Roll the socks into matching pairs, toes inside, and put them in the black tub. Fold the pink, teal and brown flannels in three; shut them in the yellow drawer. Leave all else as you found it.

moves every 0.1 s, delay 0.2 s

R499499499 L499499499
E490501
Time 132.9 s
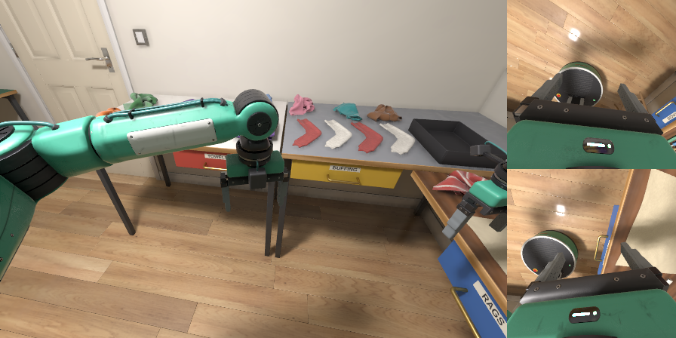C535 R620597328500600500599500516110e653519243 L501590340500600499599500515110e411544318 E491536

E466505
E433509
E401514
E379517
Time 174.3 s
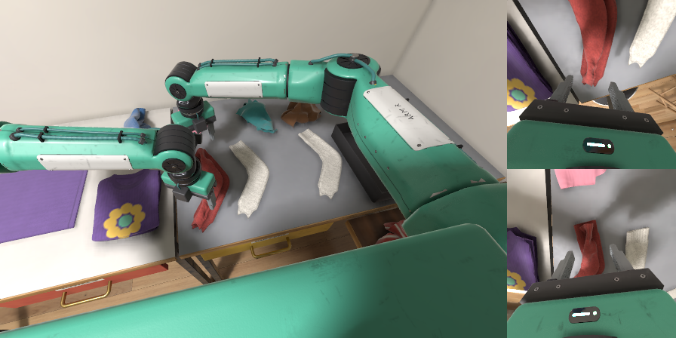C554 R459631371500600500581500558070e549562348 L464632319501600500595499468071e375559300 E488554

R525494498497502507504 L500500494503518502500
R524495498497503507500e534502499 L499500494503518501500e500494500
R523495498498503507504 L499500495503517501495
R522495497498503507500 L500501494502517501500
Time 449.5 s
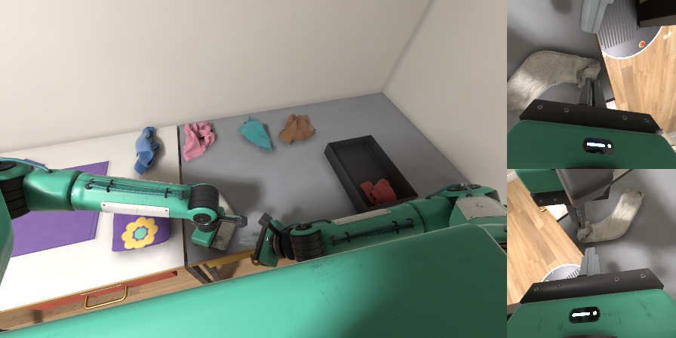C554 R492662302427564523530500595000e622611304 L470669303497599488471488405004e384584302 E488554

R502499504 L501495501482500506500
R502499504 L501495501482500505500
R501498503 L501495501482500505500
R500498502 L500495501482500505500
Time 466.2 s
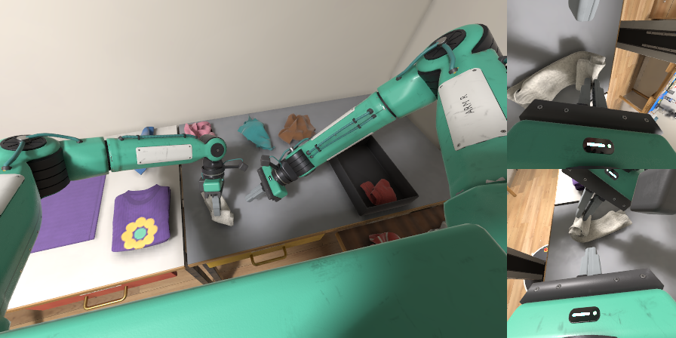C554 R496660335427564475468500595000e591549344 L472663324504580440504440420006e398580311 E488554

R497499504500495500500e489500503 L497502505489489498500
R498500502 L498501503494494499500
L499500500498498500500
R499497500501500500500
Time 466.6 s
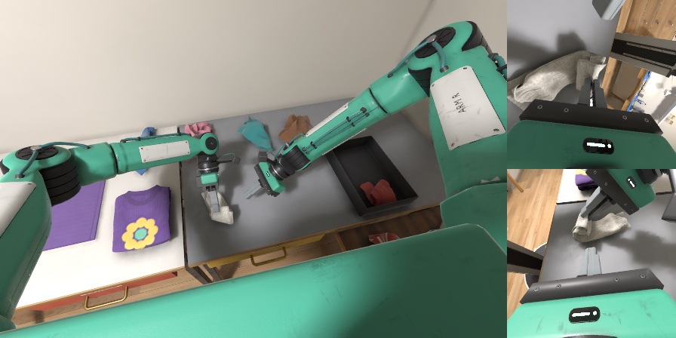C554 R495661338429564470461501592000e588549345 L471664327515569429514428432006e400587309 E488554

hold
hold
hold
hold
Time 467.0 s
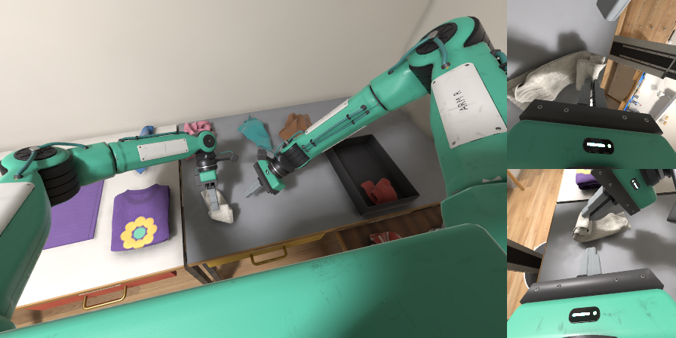C554 R494659338430564469460500592000e587547346 L470663328518567428516426435006e399586309 E488554

R499499499
hold
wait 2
R498499501500498500500 L498502502497495499500
R496499503500497500500 L496504505494489498500
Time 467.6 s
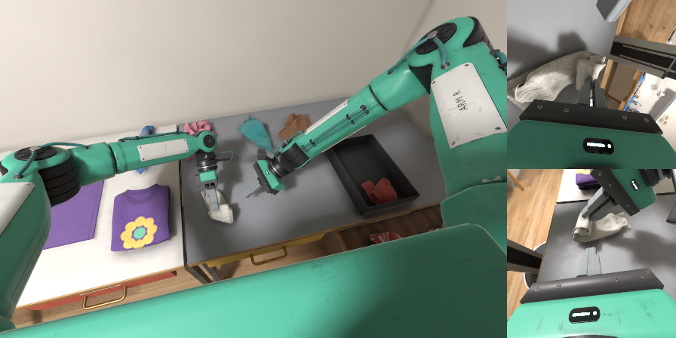C554 R494659338430564469460500592000e587548346 L471663328518567428516426435006e399586309 E488554

R494498505500497500500 L495506505493487497500
R494498504500497500500e492501502 L495506504494487497500
R495498504500497500500e493504502 L496504504495489498500
R496499504500497500500e493505502 L496504504497490498500
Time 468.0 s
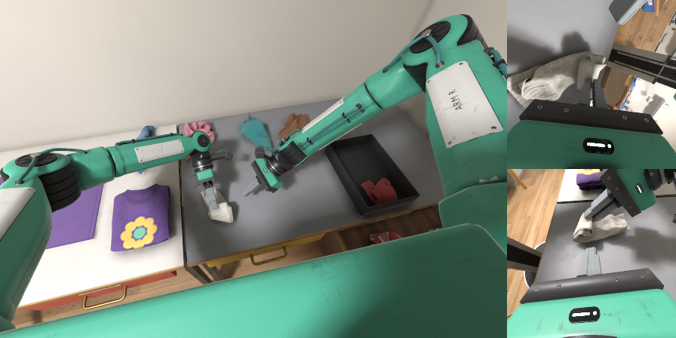C554 R493659339431564467457500590000e584547346 L469665330528561426522421443006e398589307 E488554

R496499504e495503501 L497504504498491499500
R495499503500498500500e495503501 L496504503497491499500
R495498504500497500500e495503501 L496503504497492498500
R495497505500497500500e493505502 L496502504498492498500
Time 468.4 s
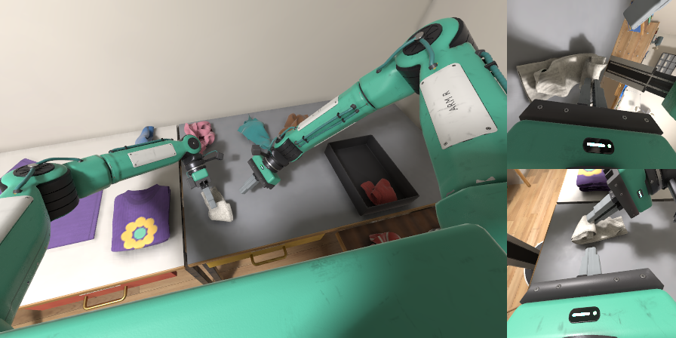C554 R491659342432564464453500588000e582548347 L468667332541556428528417451006e395593304 E488554

R496499504500497500500e493506502 L497502503498494499500
R496498504501497500500e495504501 L497500504
R496500503500497500500e495506501 L497502504500499500500
R495498505500497500500e495505501 L496500506
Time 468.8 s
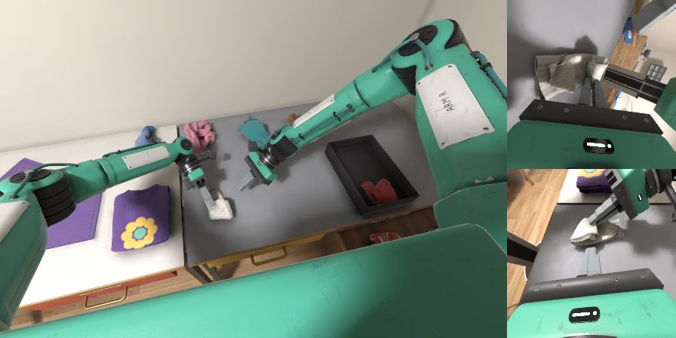C554 R489658344434564461450501587000e581549347 L466669334550553431531415457006e394595302 E488554

R495498505500497500500e495504501 L496499506500498500500
R496499503500497500500e496508501 L497500504500498500500
R497498502e496506501 L498499503
Re496504501
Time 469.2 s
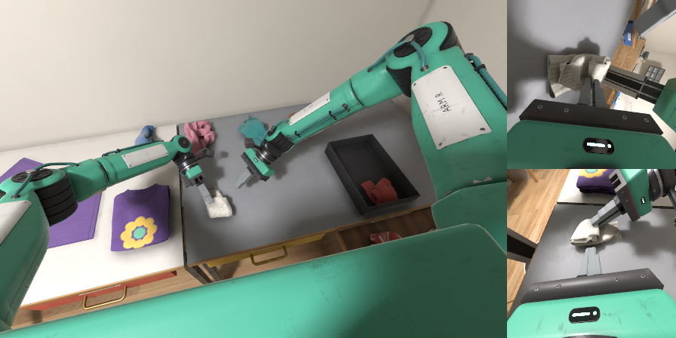C554 R487658346436564458446501584000e579550347 L465669336552553432532415458006e395595302 E488554

hold
hold
hold
hold
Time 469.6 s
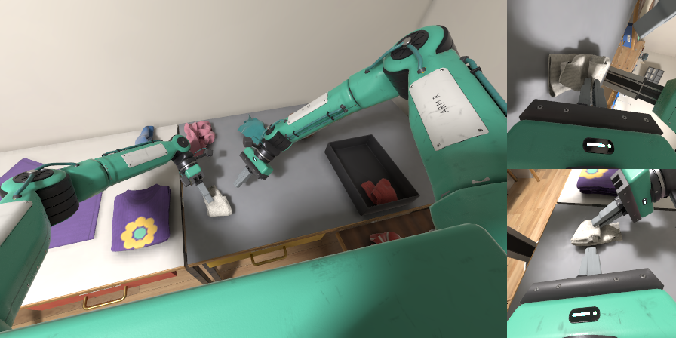C554 R486658347437564457444501583000e578551348 L464669338552553433532415458006e395595303 E488554

hold
R501499499
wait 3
R502499491507503500510e510498498
R503498484514506500512e519495496
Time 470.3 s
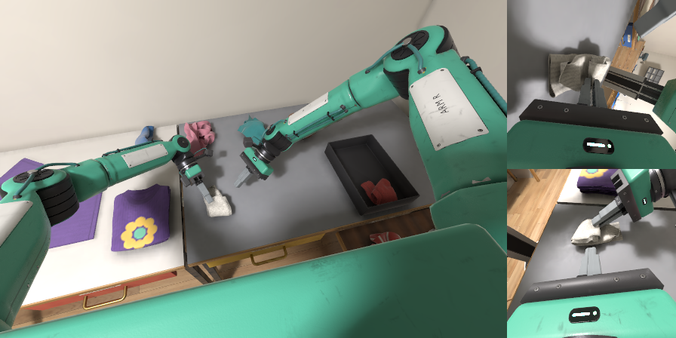C554 R487658347436564457444501583000e578551348 L464669338552553433532415458006e395595303 E488554

R503496481517508499500e520492495
R502496483517508499506e511491497 Le503500502
R500498483516507499500
R500498485516507499506
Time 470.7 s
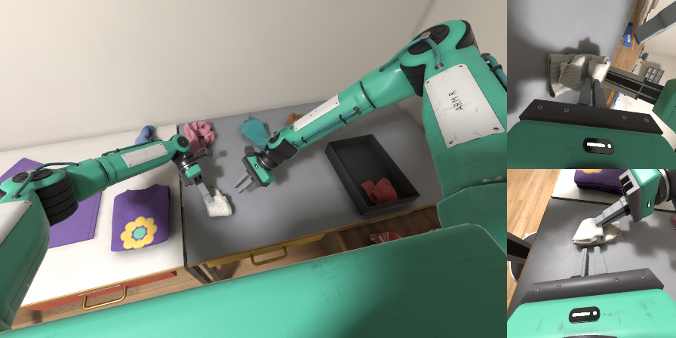C554 R487657342434570473451487586012e585548346 L464668338552553433532415458006e394595303 E488554

R500500484516508500500
R499500485517508500505
R497501485516507497500e485507504
R496501485516506495506e479509505
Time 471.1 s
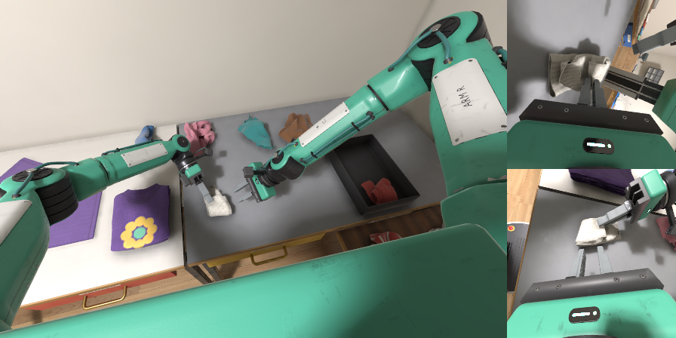C554 R488657335433574498460466585024e586546346 L464669338552553433532415458006e395595303 E488554

R494504484516506495500e476518505
R493507484516506495505e475528504
R491507485516506495500e475534503
R491507487515507494506e474539500
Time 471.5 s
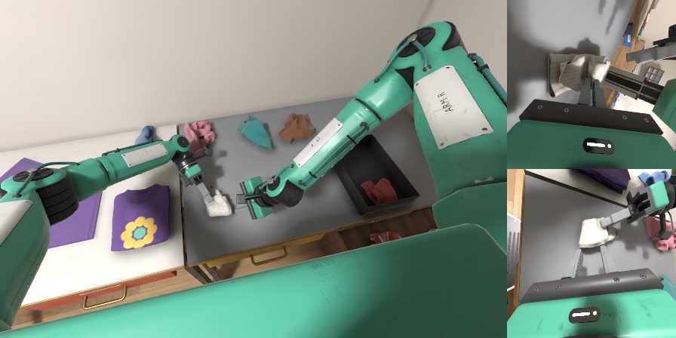C554 R486658329438575522465449579035e579551348 L464669338552553433532415458006e395595303 E488554

R491508489515507495500e477542498
R492509492515506495500e480543495
R493510496512505495500e488539494
R493510500508504495500e494533493
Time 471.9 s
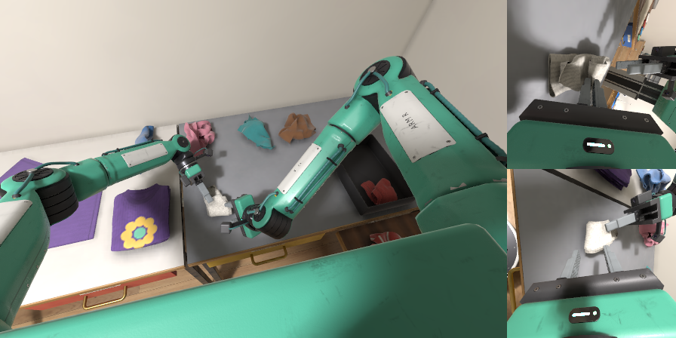C554 R482662324447572544468435568046e568567348 L464669338552553433532415458006e395595303 E488554

R492511504506503496500e497529492
R492511506506503496503e498527492
R493509507506503496500e496522493
R494506507505503496500e494516494
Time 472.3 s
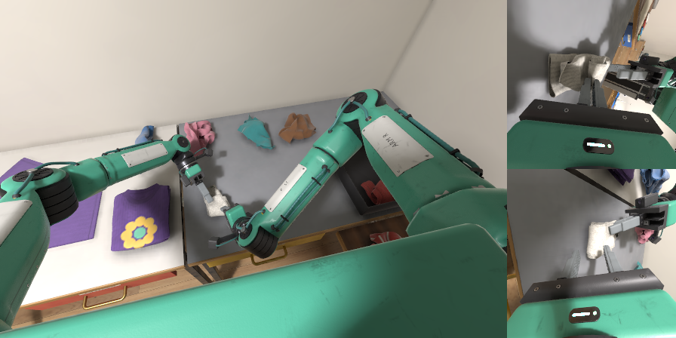C554 R478666323455569557466428561046e564582345 L464669338552553433532415458006e395595303 E488554

R494503507503502497500e498511496
R494502507e504507498
R494502510
R494502512
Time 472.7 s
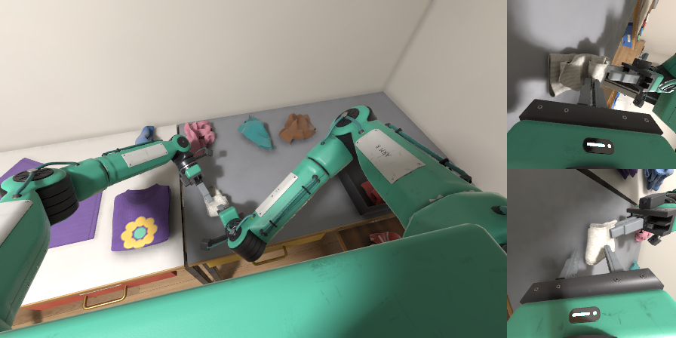C554 R475669326461567563465426557049e563590342 L464669338552553433532415458006e395595303 E488554

R495502510
hold
hold
hold
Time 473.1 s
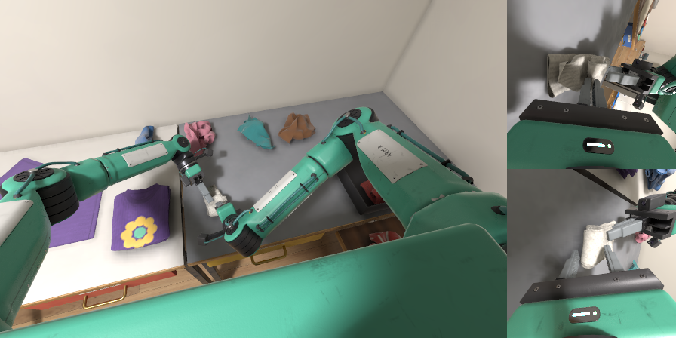C554 R474669329461568562464427558049e563590343 L464669338552553433532415458006e395595304 E488554

hold
R497501505502500501497
R496501507502500502496
R496501506
R497500504
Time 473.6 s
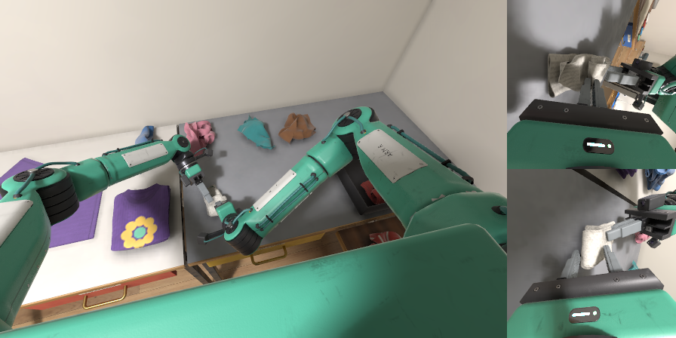C554 R473669331461568563464426557045e563590343 L464669338552553433532415458006e395595304 E488554

R497500504502501501500
R497500504502500501494
R497501503
R499500501500500500495
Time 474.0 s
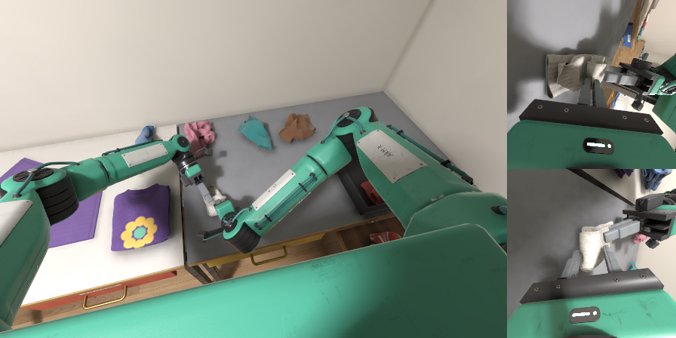C554 R472669332461567563465425557045e563590343 L464669338552553433532415458006e395595303 E488554

R500500500
R499500501500500500494
R499501501
R499502501
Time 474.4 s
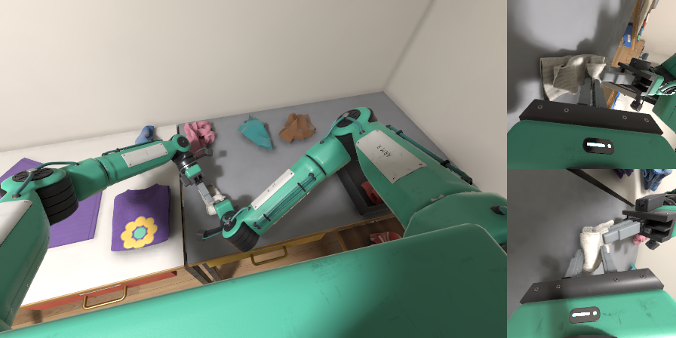C554 R471670333460566564465425556028e563590342 L464669338552553433532415458006e395595303 E488554

hold
hold
R501499499
R501499499501500500503
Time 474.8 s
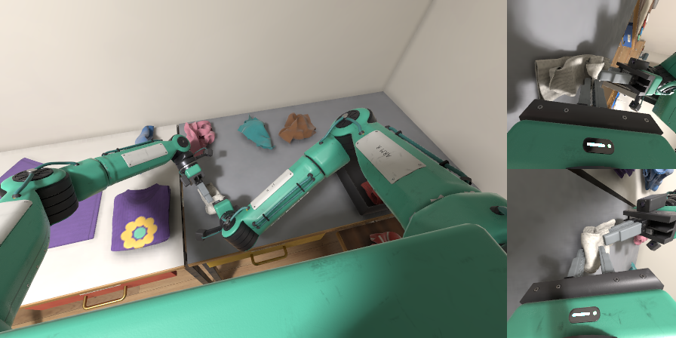C554 R471671333460566564465425556028e562591342 L464669338552553433532415458006e395595303 E488554

hold
hold
R500500499500500500497
R500500499499500500494
R500501500
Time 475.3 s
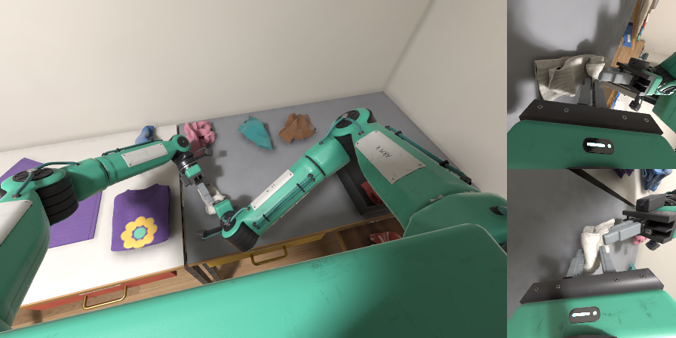C554 R471671334460566564465425556031e562591342 L464669338552553433532415458006e395595303 E488554

R500501501500500501494
R499501501
R499501501500500500494
R499501501
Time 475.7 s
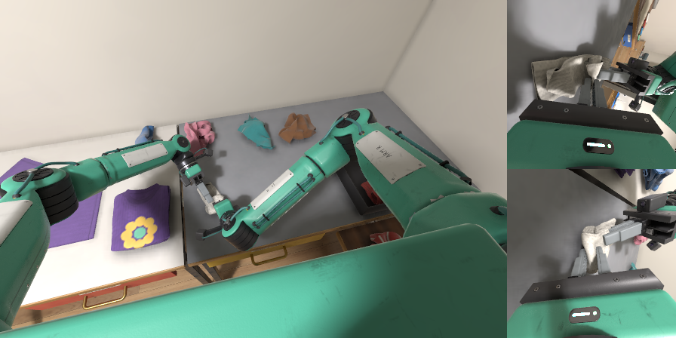C554 R471671334460566564465425556019e563591342 L464669338552553433532415458006e395595303 E488554

R499501501500500500495
R500501501
R500502500
hold
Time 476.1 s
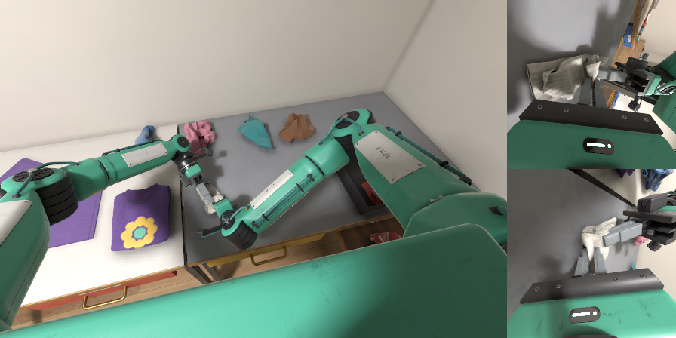C554 R470672335460566564466425556010e562591342 L464669338552553433532415458006e395595303 E488554

hold
R500500500500500500497
hold
R501501500500500499497
hold
R500501500
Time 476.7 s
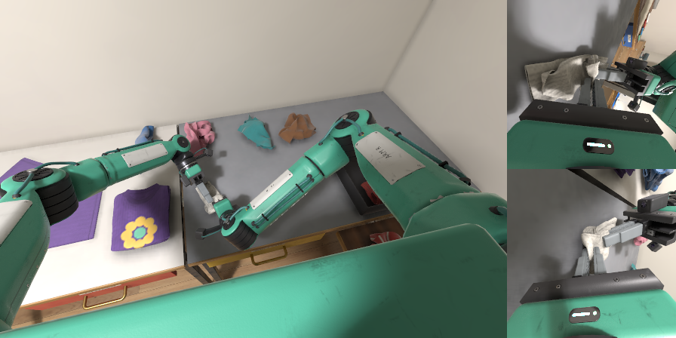C554 R470672335460566564466425556009e562592342 L464669338552553433532415458006e395595303 E488554

hold
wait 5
L501498499500500500510
hold
L500498500501500501500
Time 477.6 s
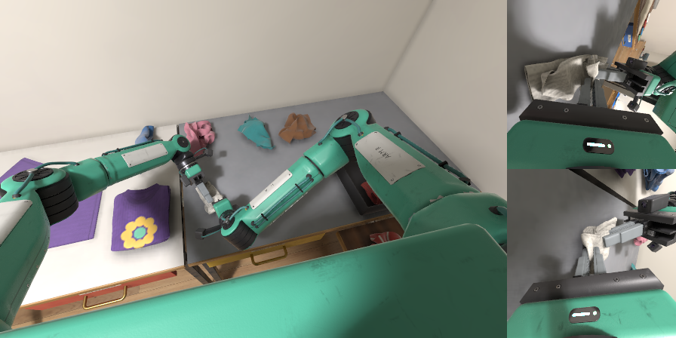C554 R470672335460566564465425556009e562591342 L464669338552553433532415458006e395595303 E488554

L498498500
L497496502502500502500
L496494504503500502503
L495492507503500502500
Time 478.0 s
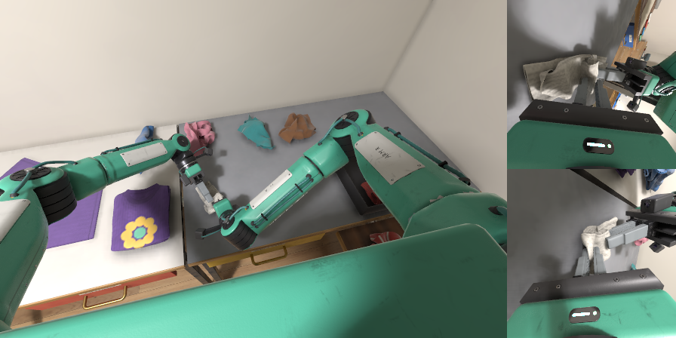C554 R470672335460566564465425556009e562592342 L464668338551554434533416457016e395594303 E488554

L493491509503500502500
L492489510503500503500
L491488510504500503503
L491487510508502505500
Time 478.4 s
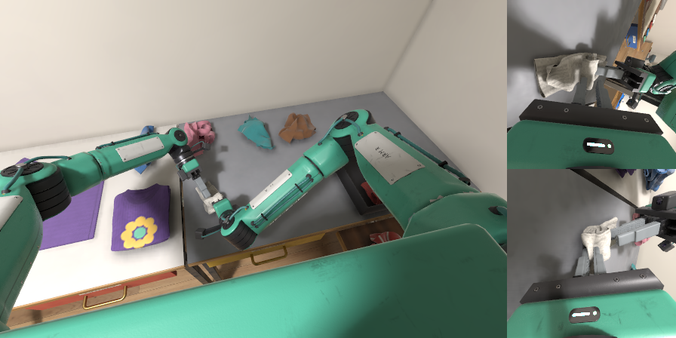C554 R470672335460566564465425556009e562592342 L461665342549559436536419453019e393591304 E488554

L491487510511504507500
L492485509513505508500
L491484509513505508503e492474504
L491483509514505508500
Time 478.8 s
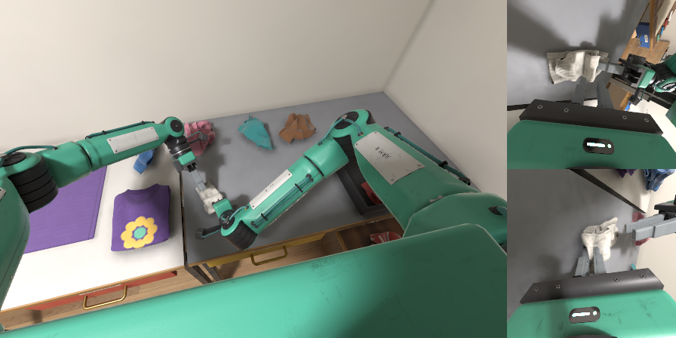C554 R470672335460566564465425556009e562592342 L457660347542571443540429442022e390585305 E488554

L491481510514505508500
L489480510513505508500
L489479510513505508504
L489478510513505508500
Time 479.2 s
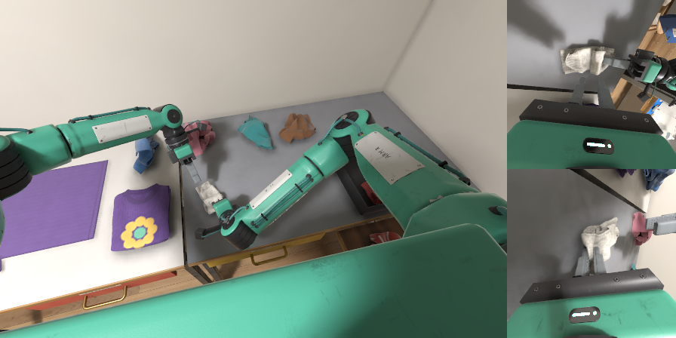C554 R470672335460566564465425556009e562592342 L453653351529585456542448426025e385574305 E488554

L489477510513505508500e494475499
L488476511514505508500e494472499
Re498498501 L489476510513505508500
L493484506508503505500
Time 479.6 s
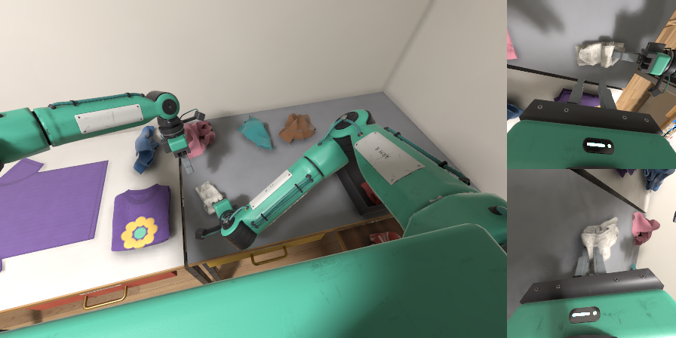C554 R470673335460566564465425556009e562592342 L448644356515595472541468415029e382564305 E488554

hold
hold
hold
hold
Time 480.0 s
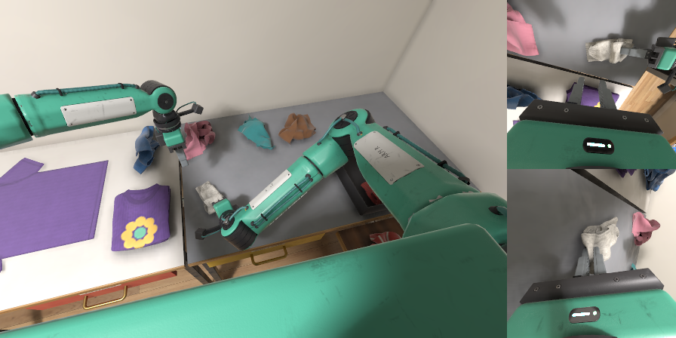C554 R470673335460566564465425556009e561591342 L445639358509598481540479411029e380555304 E488554

hold
hold
L502499499
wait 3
R501496500497500499500
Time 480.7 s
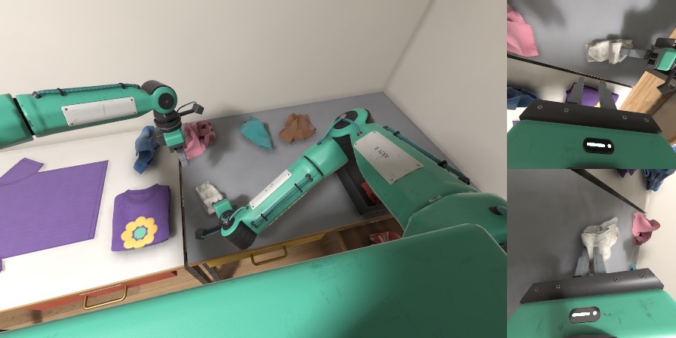C554 R470673335460566564465425556009e562591342 L446639358509598481540479411029e380555304 E488554

R501492500494500497500
R500489500493500495500
R500488500492500495500
R499485500492500496500
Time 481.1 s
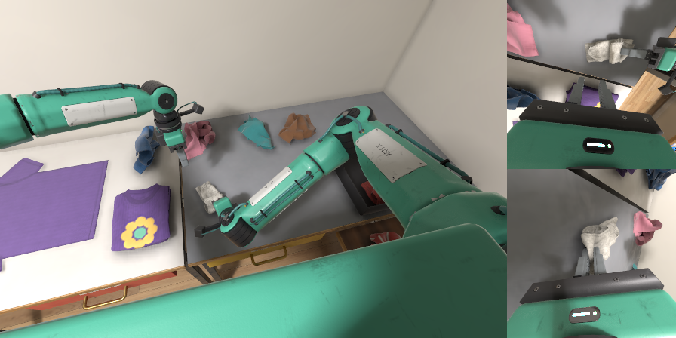C554 R470671335462569561463428559009e562589343 L446639358509598481540479411029e380555304 E488554

R500484500493501496500
R501481501494503496500e498480506
R503479502494505497500e501480506
R505476503494505497500e504480505
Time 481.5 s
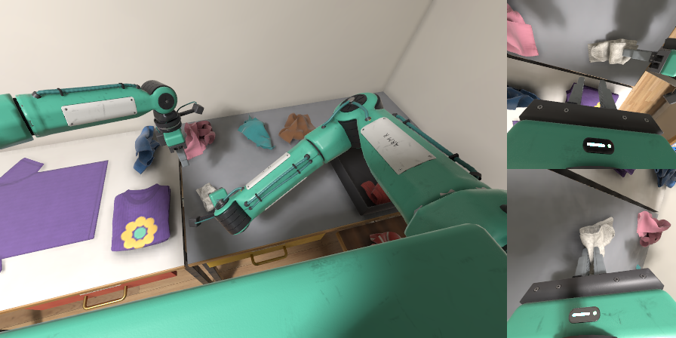C554 R470666335467578553459438567009e562582345 L446639358509598481540479411029e380555304 E488554

R508474504494506497500e507478505
R511472505494506497500
R512472505494506497500
R513473506494506497500
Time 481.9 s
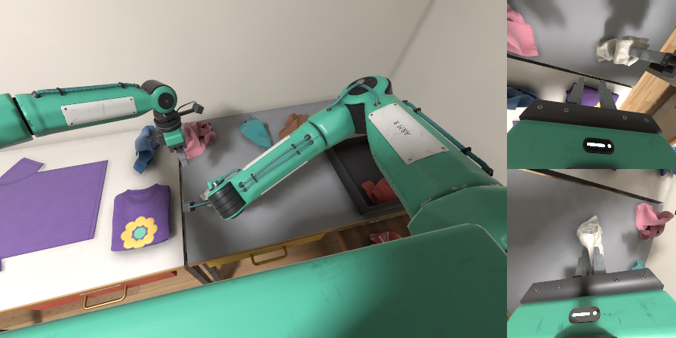C554 R472656337475584548462446575008e563572347 L446638358509598481540479411029e380555304 E488554

R514476507495506497500
R517478508496510498500
R519479509497513500500
R523480511497515500500e519487499
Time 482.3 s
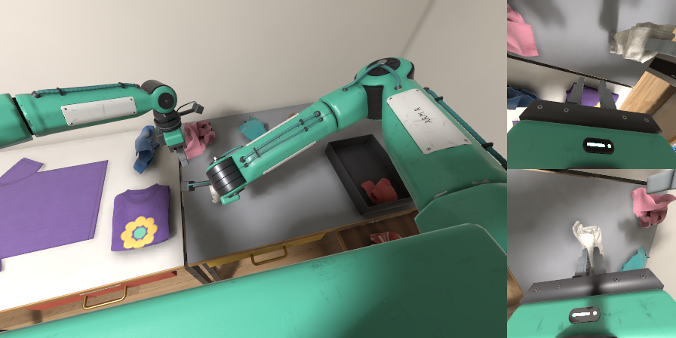C554 R477646340482588543466453581008e569564348 L446638358509598481540479411029e380555304 E488554

R527480513498515500500e522486498
R531480514498515500500e526489496
R534482514497515500500e529489495
R536484515497515499500
